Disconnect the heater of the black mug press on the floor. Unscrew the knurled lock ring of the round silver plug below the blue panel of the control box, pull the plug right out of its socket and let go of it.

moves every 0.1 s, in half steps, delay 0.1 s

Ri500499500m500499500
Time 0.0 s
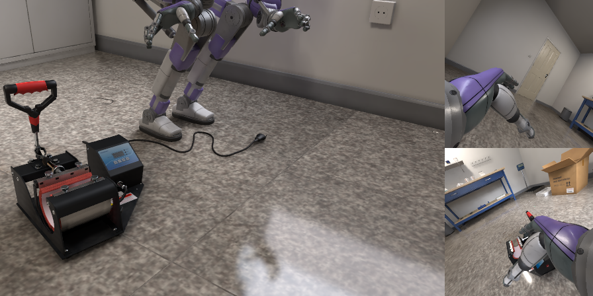C524 R468552530514556418401500483096t515488623i521606624m504606625r487607622e419502576 L542546558466522408418540540096t515512623i521394624m504394625r487393622e528510673

Ri501500500m500486501
Ri501486503m500485501
Ri502485504m499487502
Ri503485503m499485499
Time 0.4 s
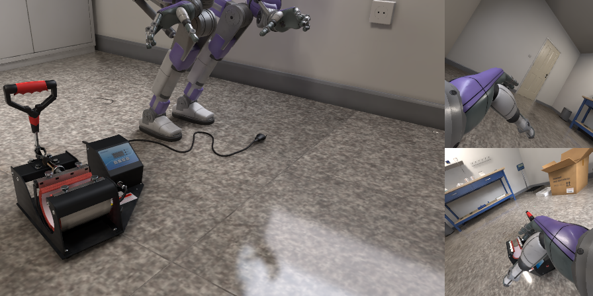C524 R468552530514556418401500483093t515488623i522598626m504593626r487607622e419502576 L542546558466522408418540540096t515512623i521394624m504394625r487393622e528510673

Ri503485502m500485499
Ri501485501m501485498
Ri500485500m501486497
Ri498485499m501486496
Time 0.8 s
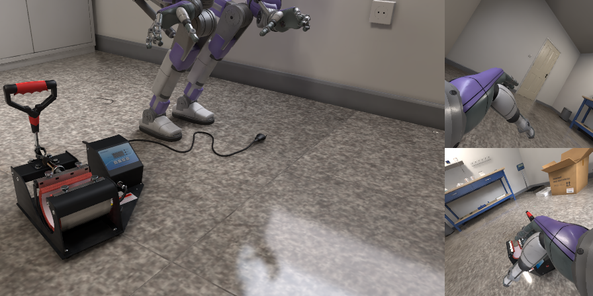C524 R468552530514556418401500483074t515488623i525579629m504576625r487607622e419502576 L542546558466522408418540540096t515512623i521394624m504394625r487393622e528510673

Ri498485498m500487495
Ri498485497m500487494
Ri498485496m500488494
Ri498486495m501488493
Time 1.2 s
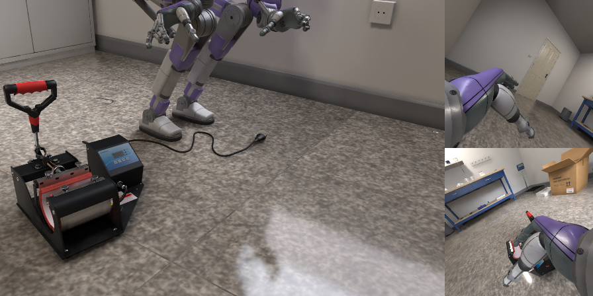C524 R468552530514556418401500483056t515488623i522560626m504559619r487607622e419502576 L542546558466522408418540540096t515512623i521394624m504394625r487393622e528510673

Ri498487494m501489492
Ri499490495m500489492
R502502493499496498500i499493495m500490491
R507508483497492497500i500495496m500491491
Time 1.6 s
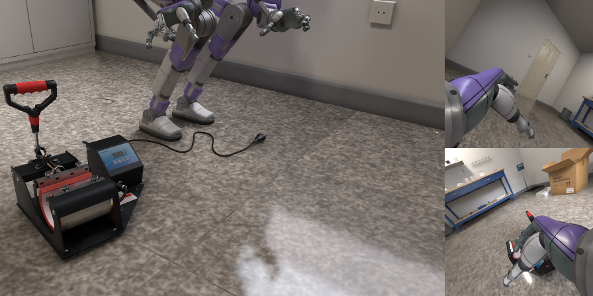C524 R468552530514556418401500483041t515488623i520544620m505544609r487607622e419502576 L542546558466522408418540540096t515512623i521394624m504394625r487393622e528510673

R509512471494488496500i500496496m500492490e497498492
R513516459492482496500i500496496m501492490e495496493
R517520452492476494500i499496496m500493490e492494488
R520522444491472493500i499497496m500494490e489494481
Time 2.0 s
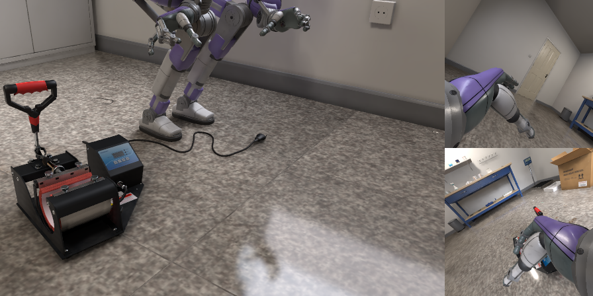C524 R471555523524551418404502473033t515488623i520538614m505534596r487607622e418502574 L542546558466522408418540540096t515512623i521394624m504394625r487393622e528510673

R521526439493468492500i500497496m500497492e486492478
R523530434495462493500i500498496m500499494e484490474
R524532432496458495500i500498496m500500495e484488472
R521534435499454496500i500498496m500501495e483486470
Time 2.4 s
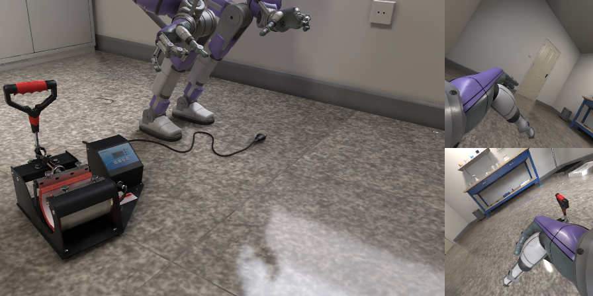C524 R476560510546546424413505450029t515488623i520535609m505530586r487607622e416501570 L542546558466522408418540540096t515512623i521394624m504394625r487393622e528510673

R518538436504452499500i500498496m500501496e482484468
R511542443509452501500i500498496m500501496e482482466
R505544449511452502500i500498496m500502496e483482466
R495548455517452505500i500499496m500502496e483480466
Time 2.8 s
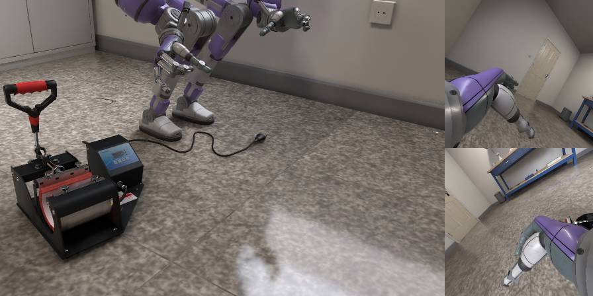C524 R481568498569547445435507424029t515488623i519532604m505531581r487607622e413498563 L542546558466522408418540540096t515512623i521394624m504394625r487393622e528510673

R482548462520454510500i500499496m500502496e483480466
R472546470526458512500i500499496m500502496e485480465
R461544476528462513500i499499496m500502496e486480467
R452540479529466515500i499499496m500502496e488480466
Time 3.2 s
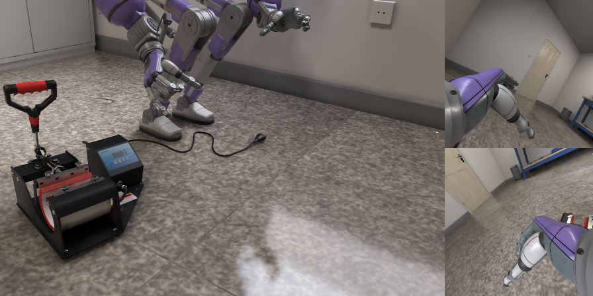C524 R478579492579558477461517409029t515488623i519531599m505534575r487607622e410494556 L542546558466522408418540540096t515512623i521394624m504394625r487393622e528510673

R446536485529472515500i500499496e490480467
R443528491531476514500i500500496e492480471
R440524494531480514500i500500496e492482473
R441518496529484515500i500500496e494482472
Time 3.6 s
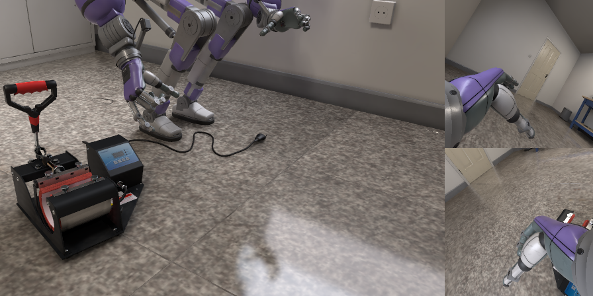C524 R466586490574567506477533409030t515488623i519530593m505535572r487607622e409491550 L542546558466522408418540540096t515512623i521394624m504394625r487393622e528510673

R446512498524488513500i500500496
R453506498521490512500i500500496
R462504501519492510500i500500496e496488482
R470502500513494508500i500500496e498492488
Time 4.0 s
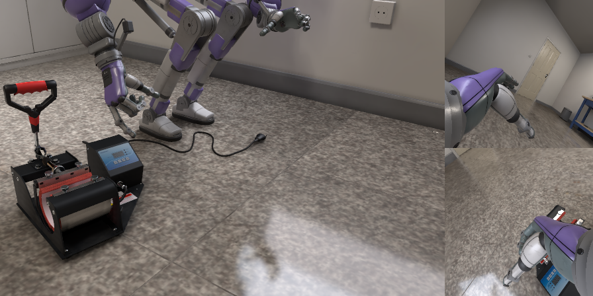C524 R456588490566571524481547414030t515488623i519530588m505535572r487607622e408488546 L542546558466522408418540540096t515512623i521394624m504394625r487393622e528510673

R482502502i500501496e498496494
R493500498503500501500i500501496e501496496
Ri500501496e499498498
Ri500501496
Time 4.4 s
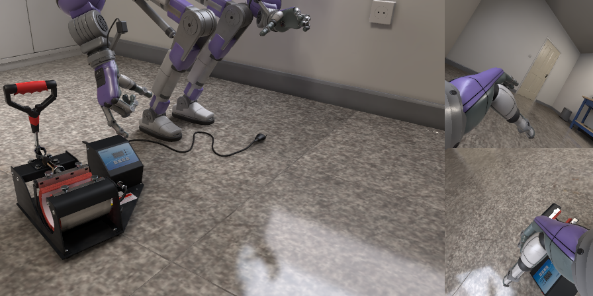C524 R452588491564571528481550416030t515488623i519531583m505535572r487607622e407487544 L542546558466522408418540540096t515512623i521394624m504394625r487393622e528510673

R500500500i500501496
Ri501501496
R498508501i501501496 L500508500
R499524503501500502500i501502496e504522501 L500524500e501520497
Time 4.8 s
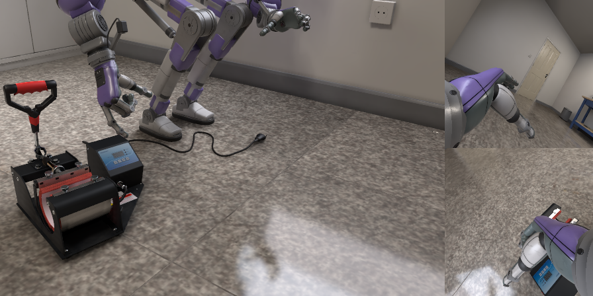C524 R452588491564571528481550416031t515488623i519532578m505535572r487607622e407487544 L542546558466522408418540540096t515512623i521394624m504394625r487393622e528511673

R501538502i500502497e502534499 L500538500e503538501
R502542499i500502497e499540496 L500544500e502548506
R501528497i500501498e499530498 L500528500e502536506
R499514498e498516501 L500512500e501518504
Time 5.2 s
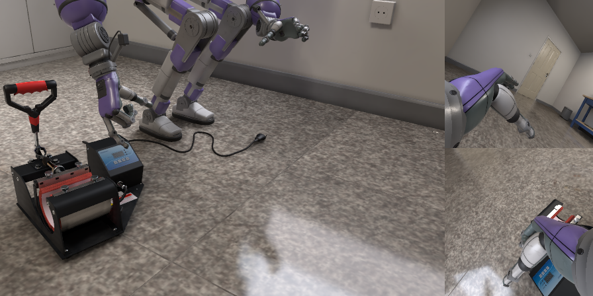C524 R452596491563572528480550416032t515488623i520535573m505535572r487607622e408493544 L542554558466522408418540540096t515512623i521394624m504394625r487393622e529517673

R500502500e500506500
R500500500499500498500e501500502
Re502500499
hold
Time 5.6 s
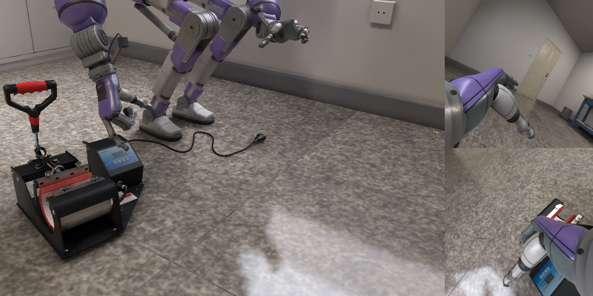C524 R452597491564572528481550416032t515488623i520535573m505535572r487607622e408495544 L542555558466522408418540540096t515512623i521394624m504394625r487393622e529519673

R500502500501500502500 L504498499
R498520501502500512500 L538482499
R495540498504498524500e520494450 L577464500
R492550494504498530500 L601454502
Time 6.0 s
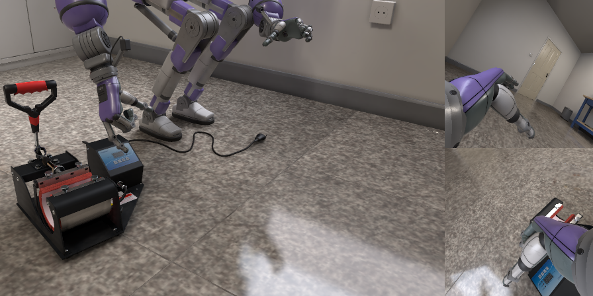C524 R452600491560575529478550416032t515488623i520535573m505535572r487607622e409494542 L547552558467521408417540540096t515512623i521394624m504394625r487393622e531519673

R492548494503498531500 L598454501
R494532496501500521500 L566470500
R497514497 L528486501
R497502499
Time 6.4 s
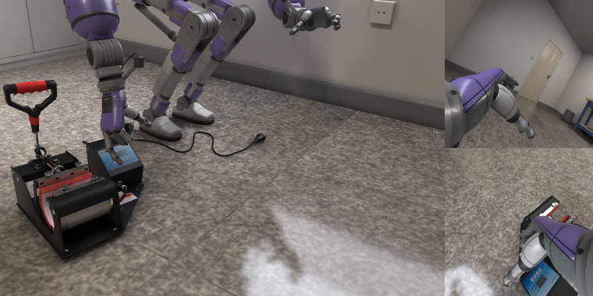C524 R450608490546583531471547417032t515488623i520535573m505535572r487607622e415496535 L563545558466522408418540540096t515512623i521394624m504394625r487393622e543515675

hold
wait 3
L497502499
hold
hold
